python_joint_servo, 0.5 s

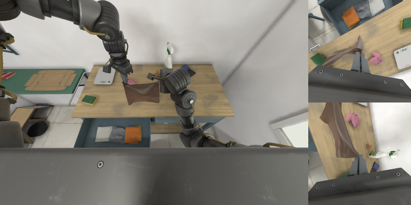R joints 21 -8 -27 127 -10 -106 -59, 516 -33 1139, 65 25 -72, 74 1 67, 2. L joints 118 15 -127 101 -59 23 -46, 521 162 1142, -4 4 -100, 63 77 0, 2. Torso joints 891. Base. Head 0 59. Camera 118 0 1571, 52 0 -86, 0 -100 0
right.servo_j([0.373, -0.144, -0.468, 2.217, -0.174, -1.857, -1.024])
right.gripper.move(0.002)
left.servo_j([2.053, 0.256, -2.218, 1.767, -1.026, 0.400, -0.809])
left.gripper.move(0.002)
torso.move(0.891)
base.move(0.000, 0.000, 0.000)
head.move(-0.001, 1.028)

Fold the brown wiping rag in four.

right.servo_j([0.316, -0.041, -0.556, 2.279, -0.249, -1.779, -0.861])
right.gripper.move(0.000)
left.servo_j([2.026, 0.274, -2.211, 1.858, -1.011, 0.325, -0.772])
left.gripper.move(0.000)
